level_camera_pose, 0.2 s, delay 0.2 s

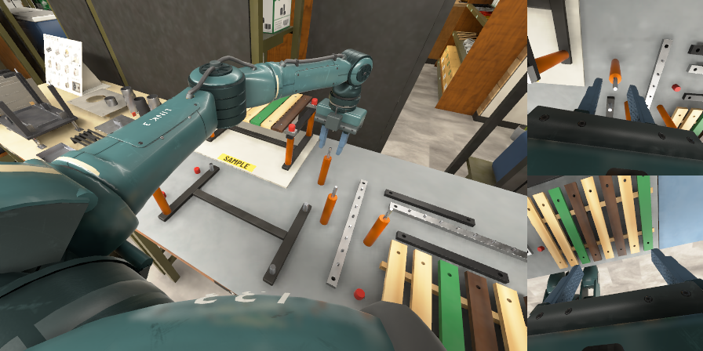R 477 255 -7, 0 100 0, 87 0 -49, 110. L 190 365 485, 0 100 0, 80 0 -61, 41. Base. Head 30 45. Camera 516, 0 70 71, 100 0 0
R619564248500600500587500451110 L547591371500600500580500439041 B500500500 E500500

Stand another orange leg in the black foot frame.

L547603371
